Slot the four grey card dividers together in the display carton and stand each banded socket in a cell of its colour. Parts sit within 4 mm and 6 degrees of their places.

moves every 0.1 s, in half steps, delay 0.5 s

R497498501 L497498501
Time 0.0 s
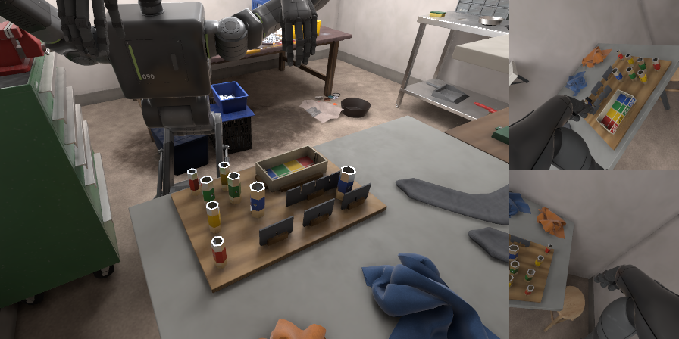C538 R433533389500600500508500400096t515488623i521606624m504606625r487607622l472604602e353502418 L519553433500600500492500600096t515512623i521394624m504394625r487393622l472396602e547530525

hold
Li501500500r500511501l500502501
L498498499i502500500m501500500r500542494l502524507
Lm502500500r502564467l506554496
Li502500500r503553448l507562468
Lr502526452l504540454
Ll502514464
Lr500500492
Li500502501r500499497l501499493
R492500499 Lt500494501i500509501m500506500
R481500498 Lt500489501i500514501m500512500
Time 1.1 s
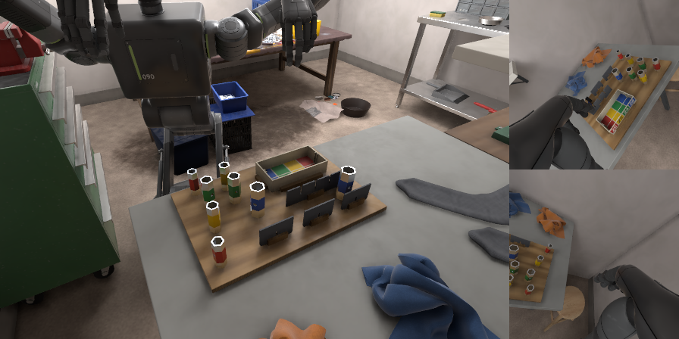C538 R433533389500600500508500400096t515488623i521606624m504606625r487607622l472604602e353502418 L519553433500600500492500600096t515512623i524395624m506394625r490460575l478462578e547530525

R473498497 Lt500489501i500512500m500512500
R472498499 Lt500488500i500510499m500512500
R480498500 Lt500487500i500511500m500512500
Lt500487500i500512500m500512500
R496498500 Lt500487500i500513500m500512500
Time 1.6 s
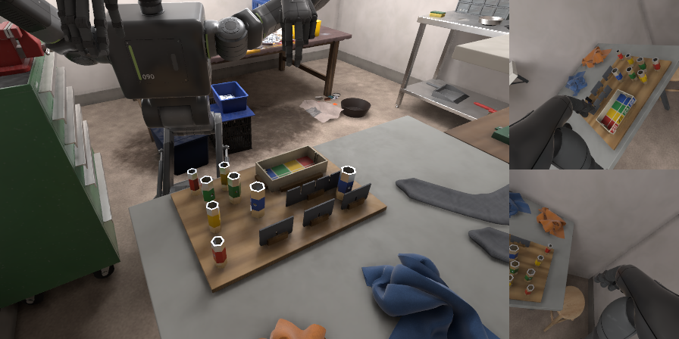C538 R432533389500600500508500400096t515488623i521606624m504606625r487607622l472604602e352503418 L519553433500600500492500600096t515509624i524401626m506397625r490460566l479461560e547530525

Lt500488500i500512500m500512500
Lt500490500i500512500m500512500
Lt500491500i500512500m501512500
Lt500491500i500508500m501512500
L496496500t500490500i500505500m500505500
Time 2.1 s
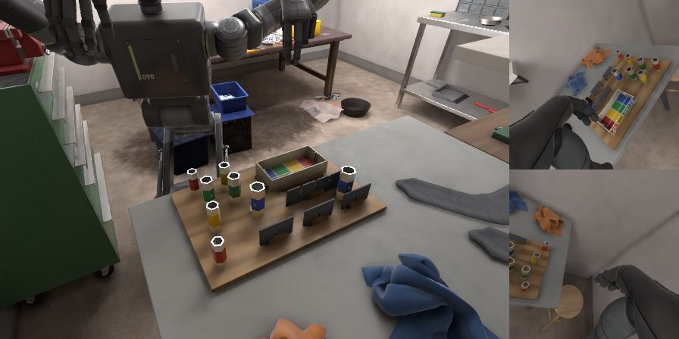C538 R428533388500600500508500400096t515488623i521606624m504606625r487607622l472604602e349503419 L519553433500600500492500600057t515490624i524420625m506416625r490460566l479461559e547530525

R496498500 Lt500491500i500503500m500506500
Lt500497499i500504499m500503499
Lt501489496i499508498m500509497r500500498l500500498
Lt500499500i500501500m500501500r501500500l500501500
Lt500492498i499502499m499503499r500500499l500500499
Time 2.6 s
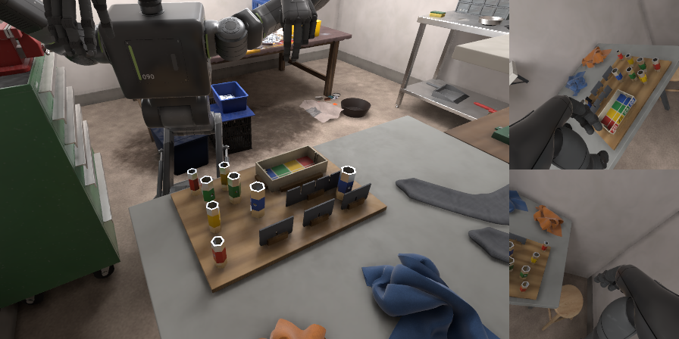C538 R428533388500600500508500400096t515488623i521606624m504606625r487607622l472604602e349503419 L519553433500600500492500600025t515475624i524436625m507435626r490460566l479461559e547530525

Lt499504502i500496501m500497501r500500501l500500501
L501498498t500501500i500500501m500501500
L507500490499498502500t500504502i501497501m500498501r500500501e511512490
L519504478498494505500t500502501e521522479
L529510465497490507500i500499500e528534467
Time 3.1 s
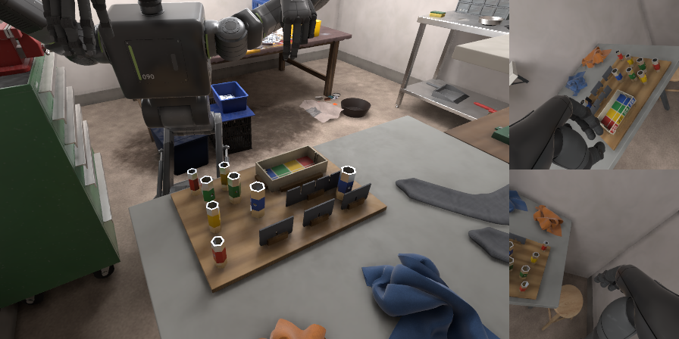C538 R428533388500600500508500400096t515488623i521606624m504606625r487607622l472604602e348503419 L519552433500600500492500600009t516465623i523442625m506441624r490460565l478461559e547530524

L536516453497488507500e534542454
L540524441497486507500e540552441
L543530429496484509500e539556428
L540538419499482508500e538560416
L534546410499482506500e532562405
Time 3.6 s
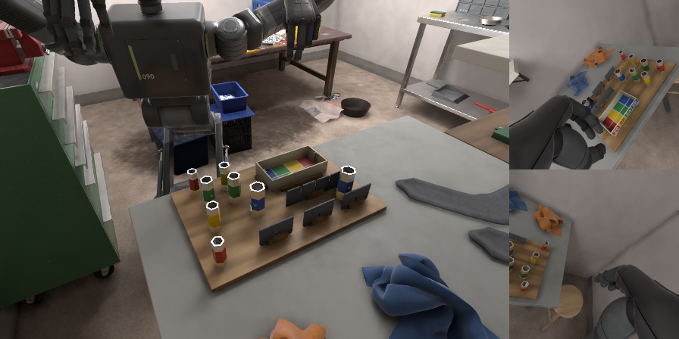C538 R428533389500600500508500400096t515488623i521606624m504606625r487607622l472604602e348503419 L524554428496600498488501599014t515468624i524439625m506439625r490460566l478461559e551534521

L524552401501480503500e525558395
L514556395502480501500
L503558394503482497500e507550382
R497498501 L492554400502484495500e496540391
L482546404502484490500e488530394
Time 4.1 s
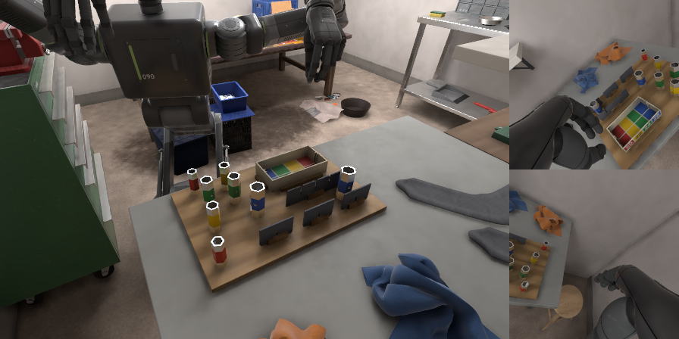C538 R428533388500600500508500400096t515488623i521606624m504606625r487607622l472604602e348503419 L533562411489599496475501597014t515468624i524439625m506439625r490460566l478461559e560548501

L475540414500486489500e482524402
L471534423499488487500e477520409
L473526438499490488500e479516429
L476516452498494490500e480508443
L480510467497496492500e485506460
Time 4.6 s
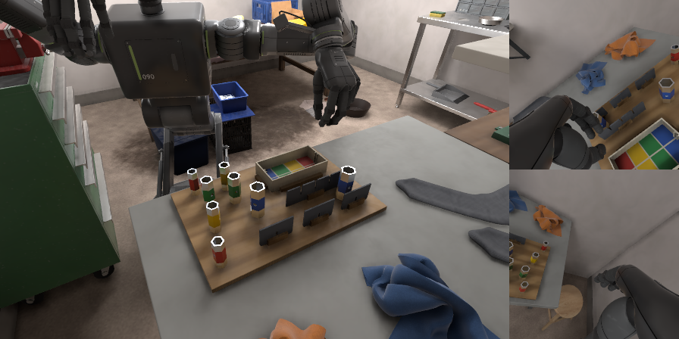C538 R428533388500600500508500400096t515488623i521606624m504606625r487607622l472604602e348503419 L533577382493600498460499591014t515468624i523439625m506439625r490460566l478461559e561559473

L487504481
L494500495499498497500
hold
hold
hold
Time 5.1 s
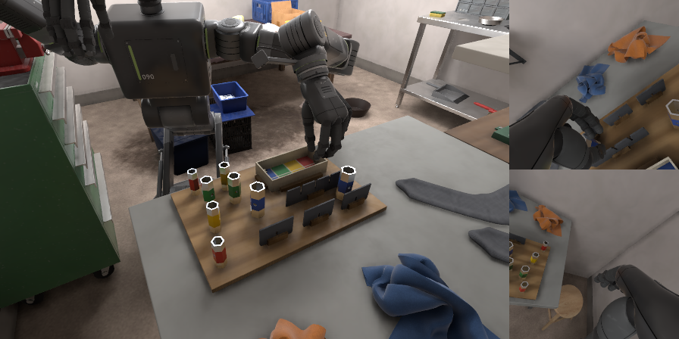C538 R428533388500600500508500400096t515488623i521606624m504606625r487607622l472604602e348503419 L528583369501600497454503589014t515468624i523439625m506439625r490460566l478461559e556563456

L497498501
L497500501
L497510501
L497524501
L499542502
L498552504
L498548504
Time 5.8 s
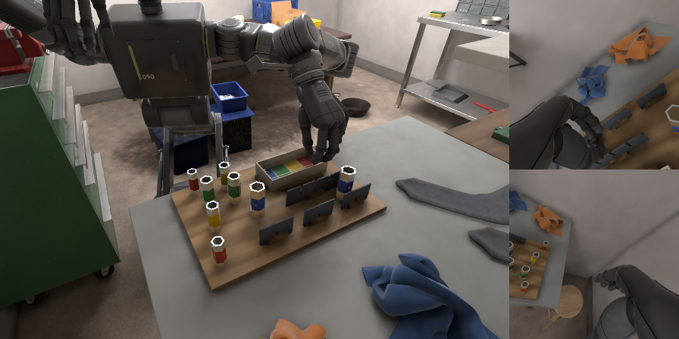C538 R428533388500600500508500400096t515488623i521606624m504606625r487607622l472604602e348503419 L528583368502600497453504588014t515468624i523439625m506439625r490460566l478461559e555563455

L497534503
L497516501
hold
hold
hold
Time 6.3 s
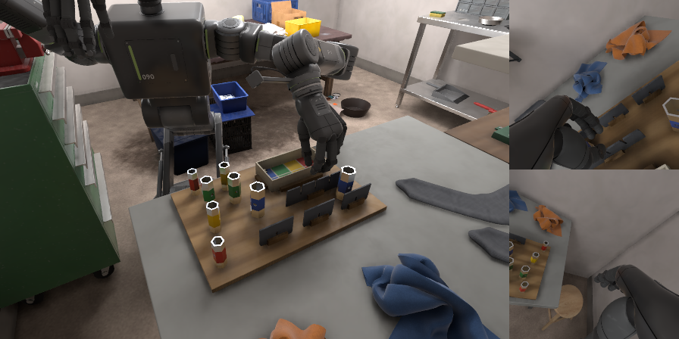C538 R428533388500600500508500400096t515488623i521606624m504606625r487607622l472604602e348503419 L528593368502600497453504588014t515468624i523439625m506439625r490460566l478461559e556566457

hold
hold
L499496502
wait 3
L499510502
L499524502498502499500
L498534504
L498530504
L497518503
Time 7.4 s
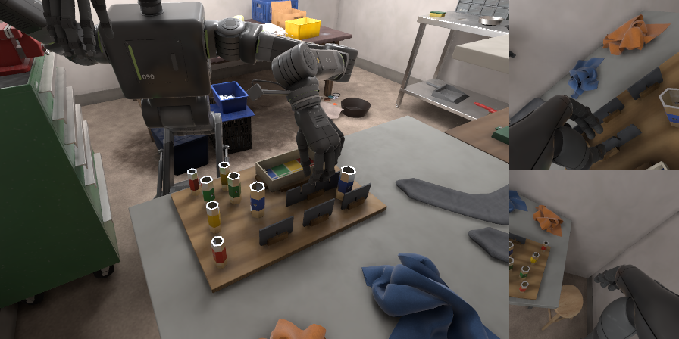C538 R428533388500600500508500400096t515488623i521606624m504606625r487607622l472604602e348503419 L528596368502600497453504588014t515468624i524439625m506439625r490460566l478461559e556567458

hold
L497498501
hold
hold
Lt500494500i500505500m500504500
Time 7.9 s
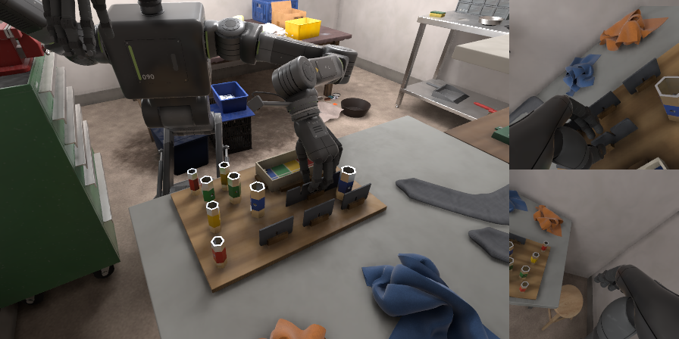C538 R428533388500600500508500400096t515488623i521606624m504606625r487607622l472604602e348503419 L528603369502600496454504589014t515468624i523439625m506439625r490460566l478461559e557568460

hold
Li500506500m500505500
Lt500495500i500506500m500505500
Lt500495500i500506500m500505500
Lt500497500i500503500m500505500
Lt500496498i499503498m500501499
Lt501491497i499504498m500502498r500500498l501500499
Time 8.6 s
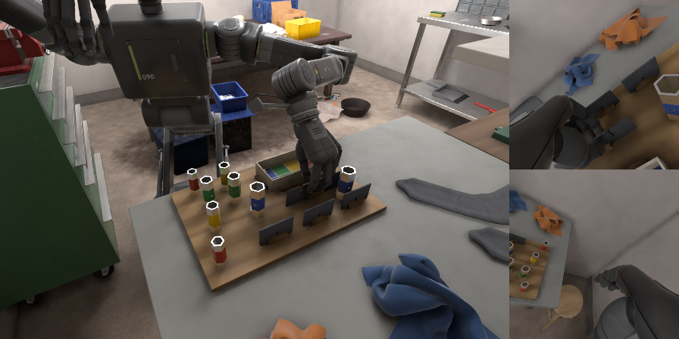C538 R428533388500600500508500400096t515488623i521606624m504606625r487607622l472604602e348503419 L528603369502600496454504589004t515462625i524444626m506443625r490460566l478461559e557568460

Lt501486495i498506497m500503497r500500497l501500497
Lm500504498
L497490501i498507498m500505498r500500497
L497478501r500500497l501499498
L496466505l501499498
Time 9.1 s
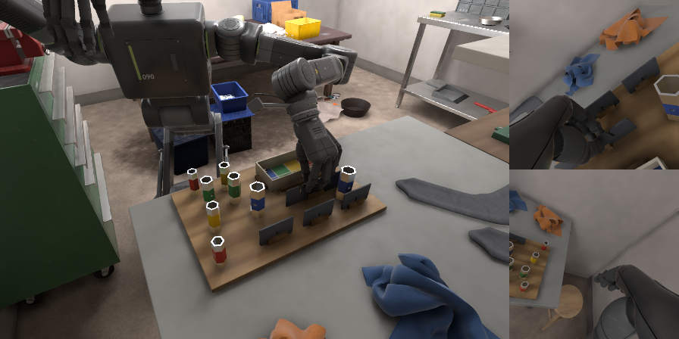C538 R428533388500600500508500400096t515488623i521606624m504606625r487607622l472604602e348503419 L528603369502600496454504589000t515461625i524447626m506446625r490460566l478461559e556568460

L494460513i499507497r500500497l500499498
L484456530
L471452555r500499497l500500498
L459450578e510474526
L455452587t502488496r500499498l500499498e512474532
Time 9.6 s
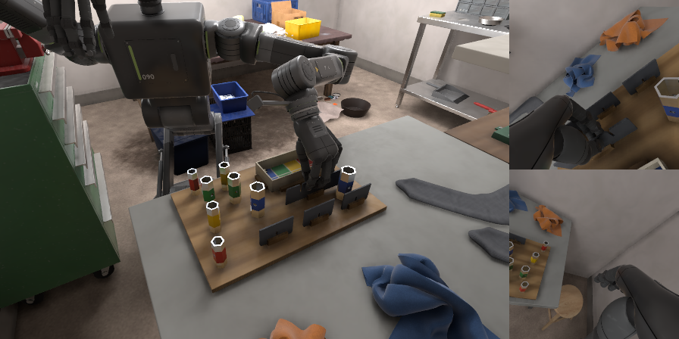C538 R428533388500600500508500400096t515488623i521606624m504606625r487607622l472604602e348503419 L528600369502600496454504589000t515460624i523447626m507446625r490460561l479460555e556568459

L459472578e509482528
L470498552
L485514528m499506497r499499499l500499499
hold
hold
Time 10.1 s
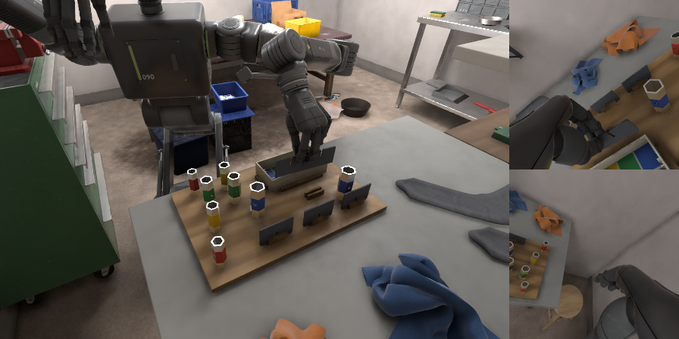C538 R428533388500600500508500400096t515488623i521606624m504606625r487607622l472604602e348503419 L519588385502600495454505589000t515460625i524447626m507446625r490459557l479459552e559563464

L497498503
hold
hold
L499500502497496501500
L499504502497494503500
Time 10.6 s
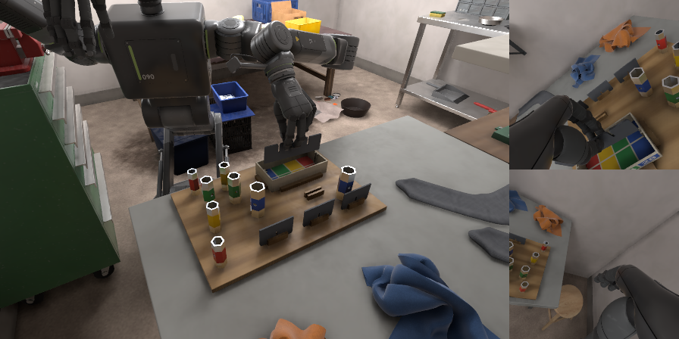C538 R428533388500600500508500400096t515488623i521606624m504606625r487607622l472604602e348503419 L517590390502600496454505589000t515460625i524447626m506446625r490458556l478458551e560562468

L499506502497492503500
L499506502495492502500
L499508502
L498512504
L499510502500498500500
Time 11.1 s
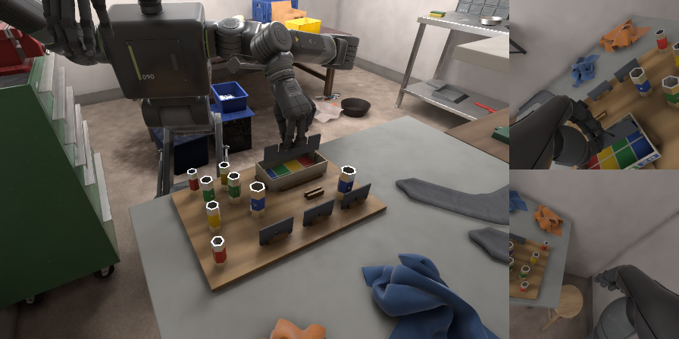C538 R428533388500600500508500400096t515488623i521606624m504606625r487607622l472604602e348503419 L517591390501600495452505588000t515460625i524447626m506446625r490458556l478458551e560562468

L501508503
L499510502501500498500
L497518503502500495500
L494524499503500493500
L494528499502500495500
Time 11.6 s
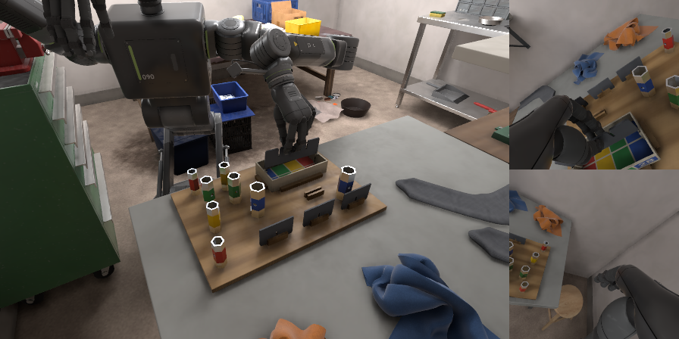C538 R428533388500600500508500400096t515488623i521606624m504606625r487607622l472604602e348503419 L517594390500600492449507586000t515460625i524447626m506446625r490458556l478458551e560563469

L496526500502500496500
L497522503
L497512501
L497502501
hold
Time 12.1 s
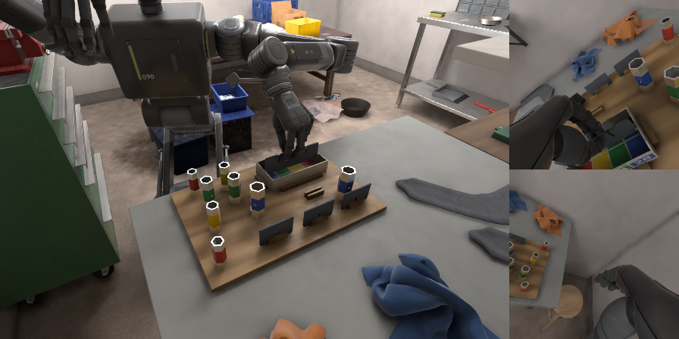C538 R428533388500600500508500400096t515488623i521606624m504606625r487607622l472604602e348503419 L517599390504600494449507586000t515460625i524447626m506446625r490458556l478458551e559565468

hold
L497496501t501494498i499503499m500503499
Lt500501500i500501500m500501500
Li500499500m500499500
Lt500501500i500498500m500498500
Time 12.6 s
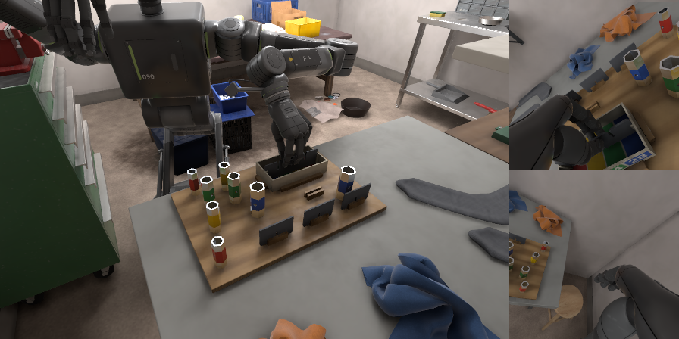C538 R428533388500600500508500400096t515488623i521606624m504606625r487607622l472604602e348503419 L517602390504600495449507586000t515460625i524447626m506446625r490458556l478458551e559566468

Lt500501500i500497500m500497500
L499496502t500502500i500497500m500497500
Lt500506500i500494500m500495500r500500503l501502502
L499494502t500505500r500501504l500501503
L497478501r501503505l501502505
L498456499r500501506l500501503
L500432485
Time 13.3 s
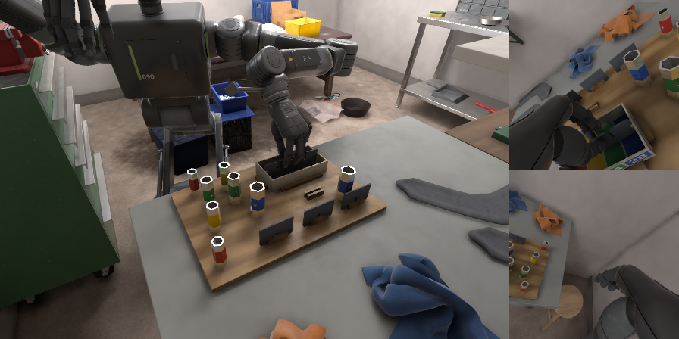C538 R428533388500600500508500400096t515488623i521606624m504606625r487607622l472604602e348503419 L517602390504600495449507586004t515463625i524445626m507443625r490458556l478458551e559566467

L506422463500502500500r500499503l500500502
L513444431502504501500r500500502e484494447
L520480406502504501500r500500502e479502440
L522508392502504501500l500500502e475510438
L521518389500504500500
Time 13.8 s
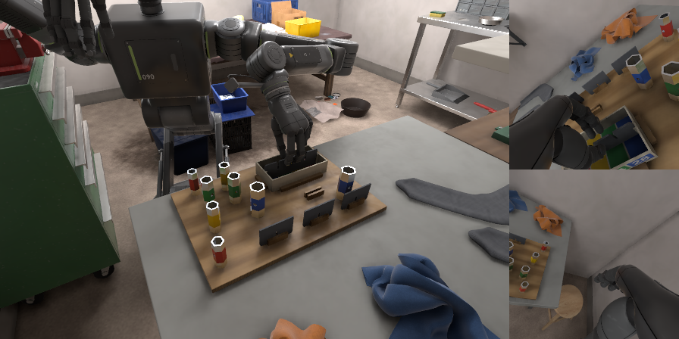C538 R428533388500600500508500400096t515488623i521606624m504606625r487607622l472604602e348503419 L517595389504600495449507586014t515468625i524439626m507439625r490460564l478460556e559565465

L522522392500504500500
L520526402499504502500l501501501
L516526426
L508526453498502499500
L504516477
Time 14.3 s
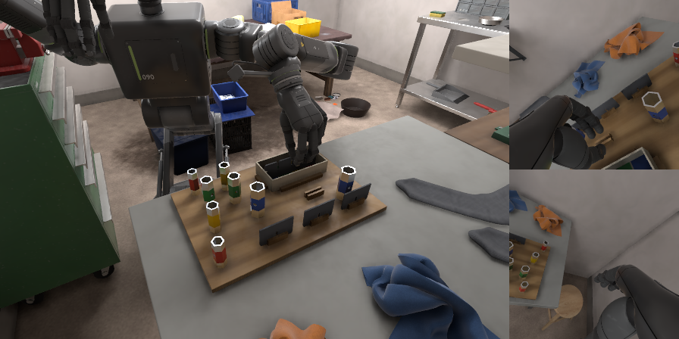C538 R428533388500600500508500400096t515488623i521606624m504606625r487607622l472604602e348503419 L521589369503600497451504587014t515468625i524439626m507439625r490460566l478460558e553565450

hold
hold
hold
hold
L497512501
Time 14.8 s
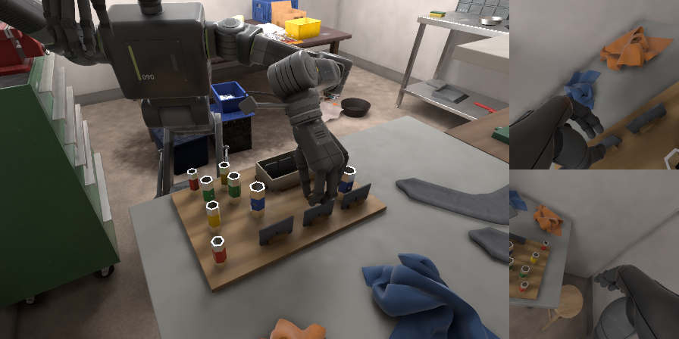C538 R428533388500600500508500400096t515488623i521606624m504606625r487607622l472604602e348503419 L525596349502600497454503589014t515468625i524439626m507439625r490460566l479461560e547569441

L497526501
L498534504
L499530502
L497518501
L497506501
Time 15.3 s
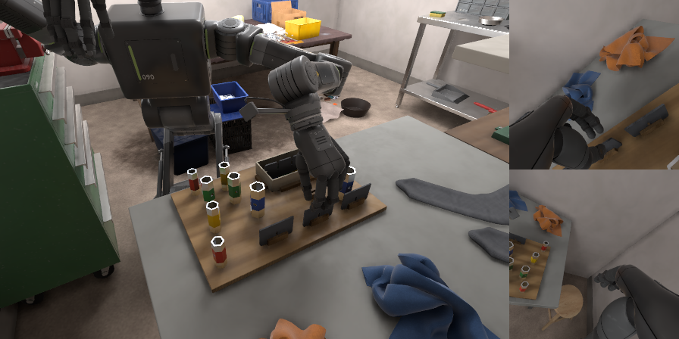C538 R428533388500600500508500400096t515488623i521606624m504606625r487607622l472604602e348503419 L525596349502600497454504589014t515468625i524439626m507439625r490460566l479461560e547569441

hold
hold
Lt500493500i500506500m500506500
hold
Li499507500m500506500
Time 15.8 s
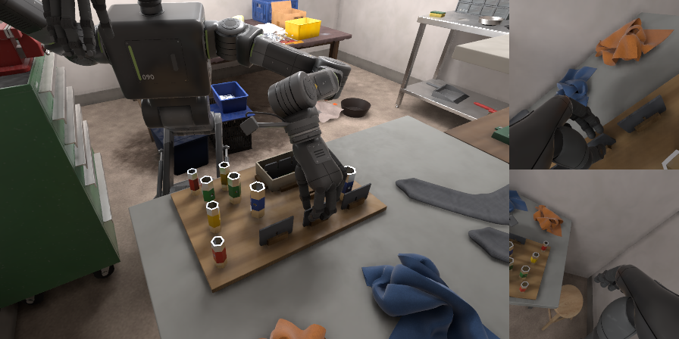C538 R428533388500600500508500400096t515488623i521606624m504606625r487607622l472604602e348503419 L525603349502600497454504589014t515468625i524439626m507439625r490460566l479461560e547572442

Lt500494499i499507499m500506499
L499490502i499503499m500502499
L499478502t501492497i499504498m499503498r500500498l500500499
L499466502t502487495i499504498m499504497r500500497l501500497
L497458503t502487495i499505498m499505497e501480494
L497440503500502500500i499506498r500500497
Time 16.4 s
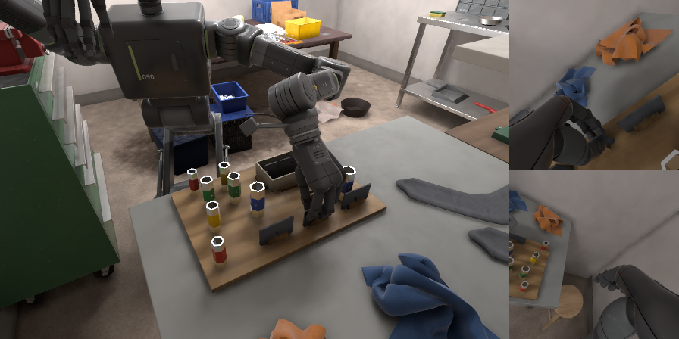C538 R428533388500600500508500400096t515488623i521606624m504606625r487607622l472604602e348503419 L525603349502600497454504589002t515462625i524445626m507445626r490460566l479461560e547572442

L498416505500504500500t501489497r500500497l501500497
L499412517500512500500
L499430532500526500500t501489496r500500497
L500462544500536500500m500505498r500500497l500500498
L501482547500540500500
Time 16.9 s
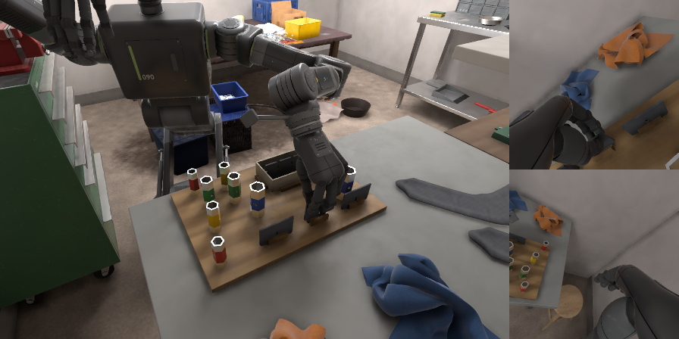C538 R428533388500600500508500400096t515488623i521606624m504606625r487607622l472604602e348503419 L525597349502600497454504589000t515460624i524446625m506446625r490460564l479461557e548568441

L498496548500540500500
L498498548500540500500r500499498l500499498
L498498548500538500500
L499498546499538502500
L499498546499540502500r499499499l500499499
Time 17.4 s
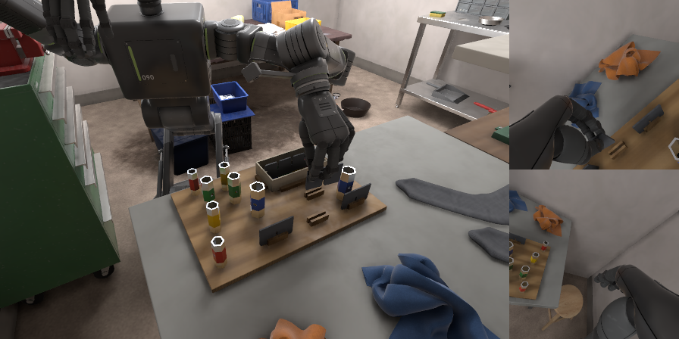C538 R428533388500600500508500400096t515488623i521606624m504606625r487607622l472604602e349503419 L526581355502600496472504596000t515460624i524447626m506446625r490460559l479461554e552563447

L499498546500540500500
L499498546500540500500
L498498548500540500500r500498499l500499500
L498498548500540500500
L499498546500540500500
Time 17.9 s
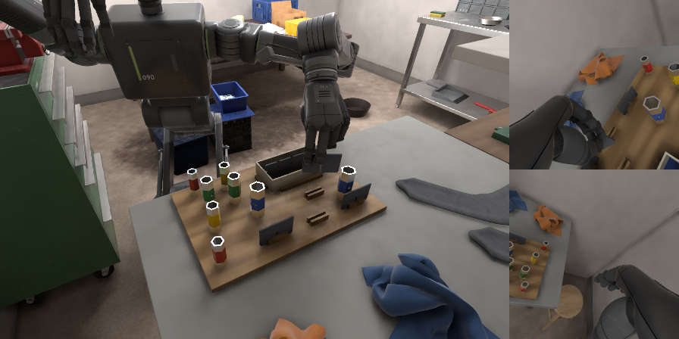C538 R428533388500600500508500400096t515488623i521606624m504606625r487607622l472604602e348503419 L526582367500600495506505600000t515460624i524447626m506446625r490459557l479460552e558563461

L499498546500540500500
L501500547500540500500
L500498548500540500500
L500498548502540501500
L498498548502540501500
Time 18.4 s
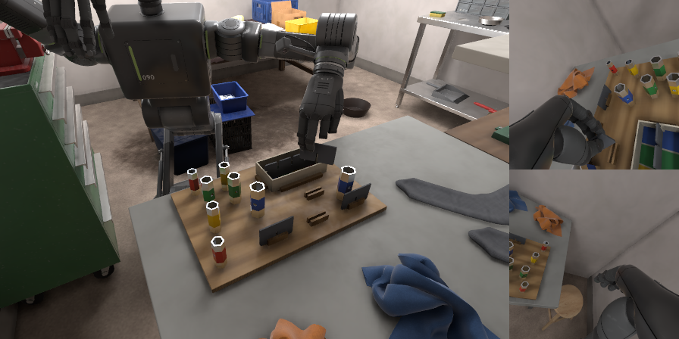C538 R428533388500600500508500400096t515488623i521606624m504606625r487607622l472604602e348504419 L526582378499600495539505592000t515460624i524447626m506446625r490457556l478458551e560562471

L499500546501540498500
L499502546500538500500
L500504544500538500500
L498514539500532500500
L498526525501522498500
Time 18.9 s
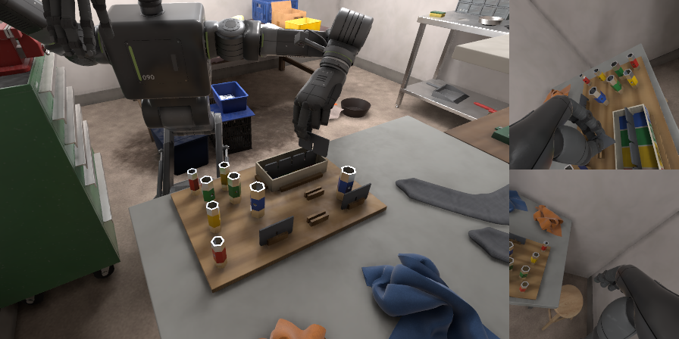C538 R428533388500600500508500400096t515488623i521606624m504606625r487607622l472604602e348504419 L526582391497600497571505570000t515460624i524447626m506446625r490457556l478458551e561560478

L499526513
L498514505502504501500
hold
L497498501500500500500
hold
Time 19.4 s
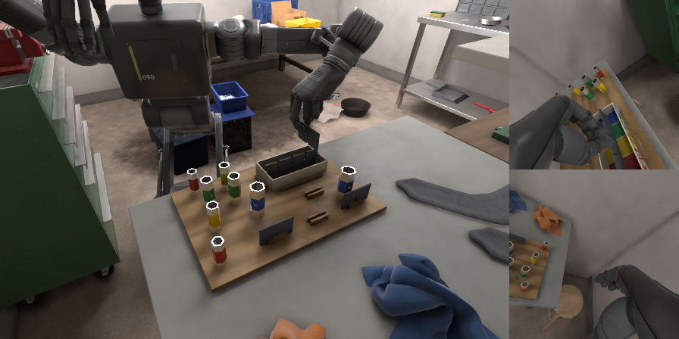C538 R428533388500600500508500400096t515488623i521606624m504606625r487607622l472604602e348504419 L526585400497600497588504548000t515460624i524447626m506446625r490457556l478458551e562558483

L499498502
L498502504499498502500
L500508504497494503500
L500512504496494505500
L500514504496494505500
L498520504
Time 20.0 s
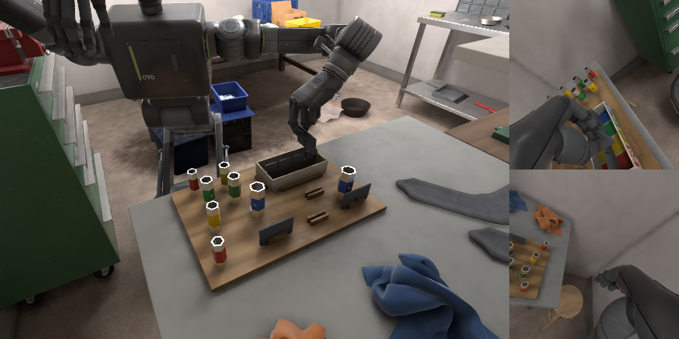C538 R428533388500600500508500400096t515488623i521606624m504606625r487607622l472604602e348504419 L526588400496600498589504546000t515460624i524447626m506446625r490457556l478458551e562558483

L497526501
L497528501
L497530501
L498528504
L497528503
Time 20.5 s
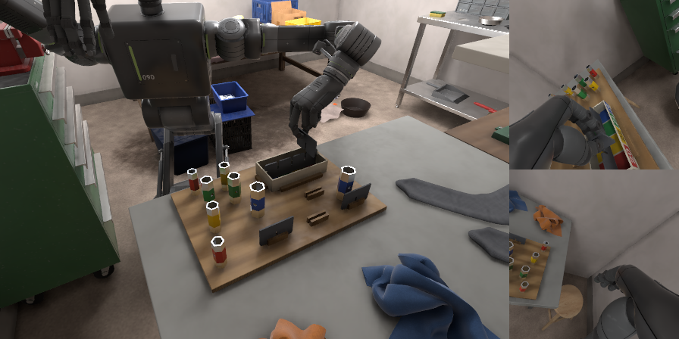C538 R428533388500600500508500400096t515488623i521606624m504606625r487607622l472604602e348504419 L527591401493600495586508550000t515460624i524447626m506446625r490457556l478458551e562556488

L497526501
L497522501
hold
L499502502
hold
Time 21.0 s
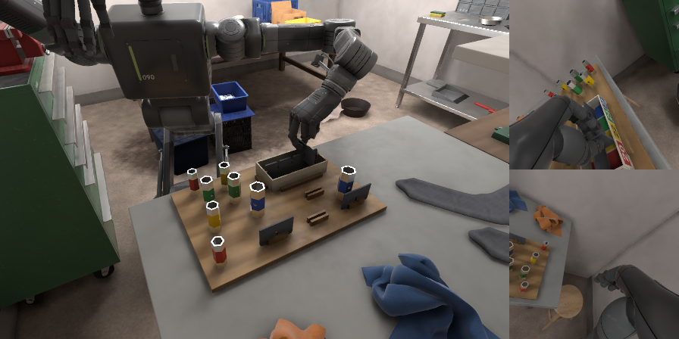C538 R428533388500600500508500400096t515488623i521606624m504606625r487607622l472604602e348504419 L526599401493600495586508550000t515460624i524447626m506446625r490457556l478458551e562556488

hold
hold
Lt501495499i499503499m500503499
L497496501t500501500i500501500m500501500
Li500499500m500499500
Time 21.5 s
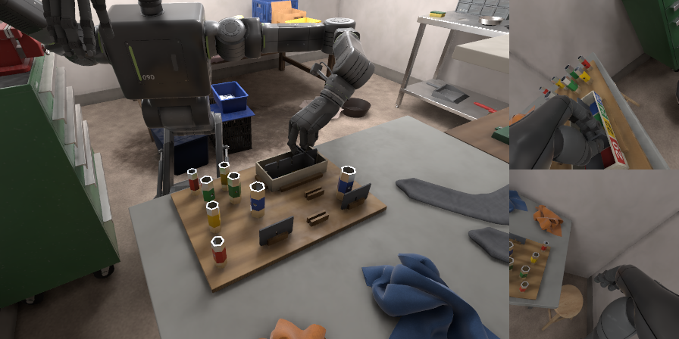C538 R428533388500600500508500400096t515488623i521606624m504606625r487607622l472604602e348504419 L526603401493600495586508550000t515460624i524447626m506446625r490457556l478458551e562556488

Lt500501500i500498500m500498500
Lt500501500i500497500m500497500
Lt500502500i500497500m500497500
Lt500505500i500494500m500495500r500502503l501502502
L499492502r500503504l501503503
L499476502500498500500r500502506l500501504
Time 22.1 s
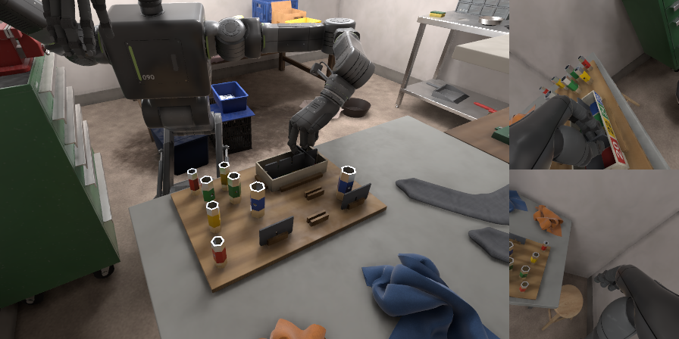C538 R428533388500600500508500400096t515488623i521606624m504606625r487607622l472604602e348504419 L526602401493600495586508550002t515462625i524446626m506444625r490457556l478458551e562556488

L500458500500496500500l500501503
L507440490501486503500t501501500r500500503
L515434481501476503500r500500502l500500502
L523452473502466505500r500500502l501500502
L526476470502462505500r500500502
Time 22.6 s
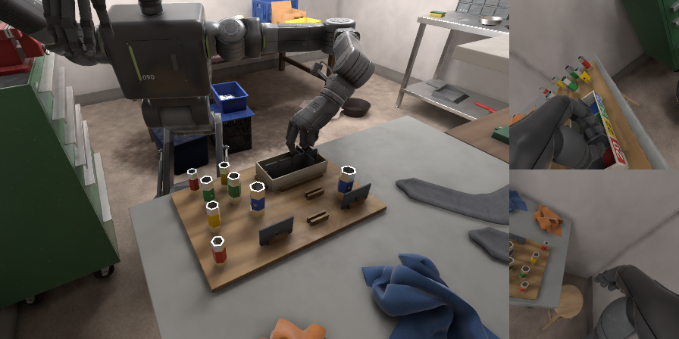C538 R428533388500600500508500400096t515488623i521606624m504606625r487607622l472604602e348504419 L526601401493600495586508550013t514466625i524439626m506439625r490460560l479461554e562556488

L527490468504460506500r500500502l501500502
L527494468502458505500r500500502l500500502
L527494468502458505500
L526494470502460505500
L525494469502460505500
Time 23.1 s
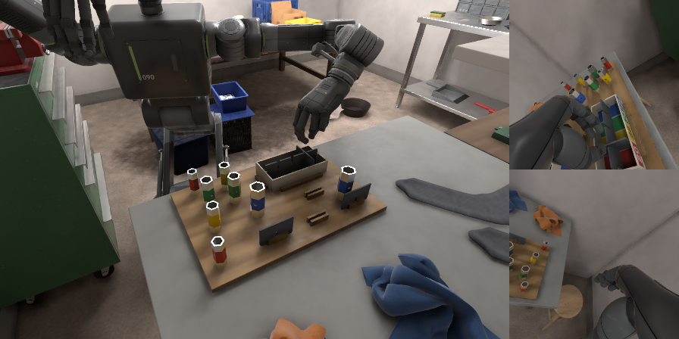C538 R428533388500600500508500400096t515488623i521606624m504606625r487607622l472604602e348504419 L531590396491599495573510568014t515467624i524439626m506439625r490460564l479461557e562556488

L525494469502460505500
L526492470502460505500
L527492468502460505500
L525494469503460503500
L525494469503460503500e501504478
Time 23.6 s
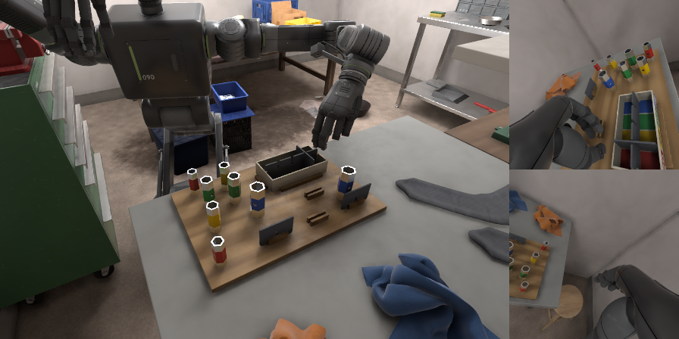C538 R428533388500600500508500400096t515488623i521606624m504606625r487607622l472604602e348504419 L538589387488599494544511589014t515467624i524439626m506439625r490460566l478461559e562557487

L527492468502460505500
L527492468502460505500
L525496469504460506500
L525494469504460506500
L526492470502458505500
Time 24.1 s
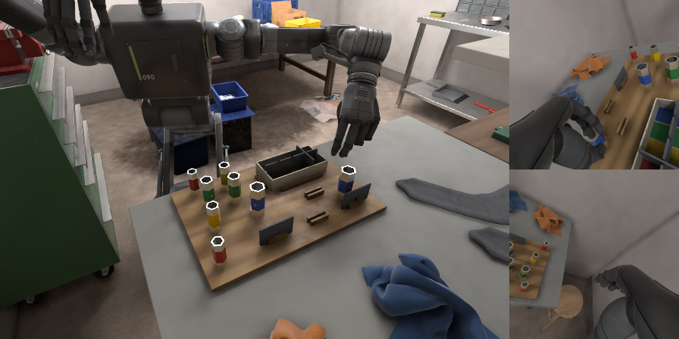C538 R428533388500600500508500400096t515488623i521606624m504606625r487607622l472604602e348503419 L545588379486599492510510599014t515467624i524439626m506439625r490460566l478461559e562559483

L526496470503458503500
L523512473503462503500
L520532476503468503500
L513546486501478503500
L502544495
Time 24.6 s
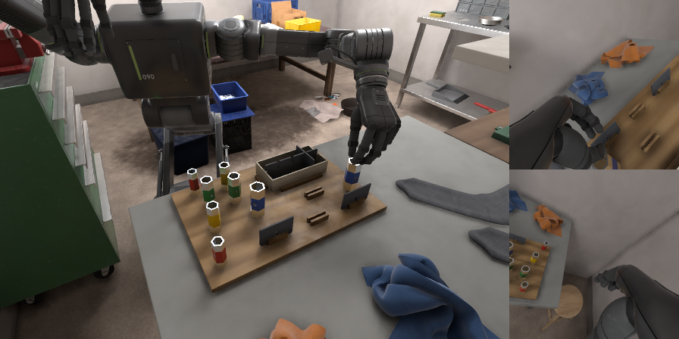C538 R428533388500600500508500400096t515488623i521606624m504606625r487607622l472604602e348503419 L553587370483598489471506595014t515467624i524439626m506439625r490460566l478461559e561561475

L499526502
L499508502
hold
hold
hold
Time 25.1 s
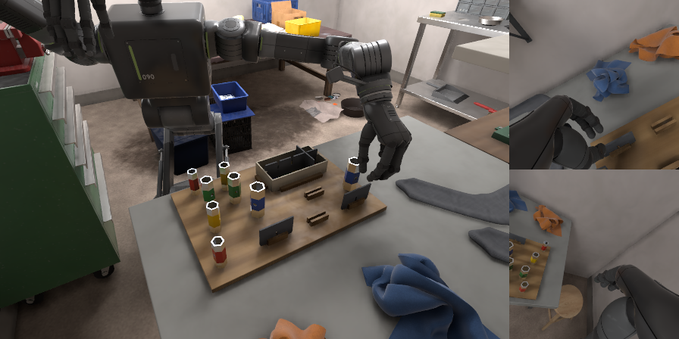C538 R428533388500600500508500400096t515488623i521606624m504606625r487607622l472604602e348503419 L557595365483598487453504588014t515467624i524439626m506439625r490460566l478461559e560564471

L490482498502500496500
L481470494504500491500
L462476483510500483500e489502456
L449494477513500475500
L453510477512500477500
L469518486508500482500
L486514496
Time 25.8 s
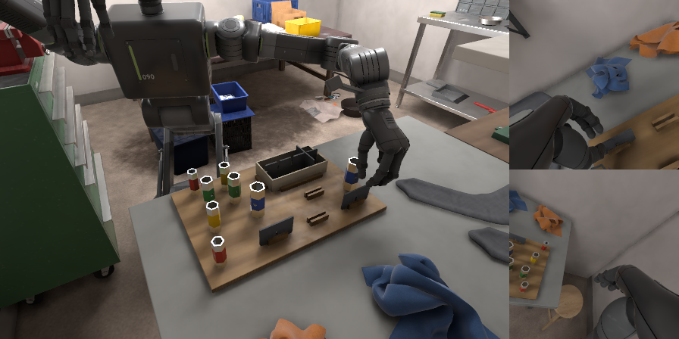C538 R428533388500600500508500400096t515488623i521606624m504606625r487607622l472604602e348503419 L556595365485598487453504588014t515467624i524439626m506439625r490460566l478461559e560564469

hold
hold
hold
hold
L497512501
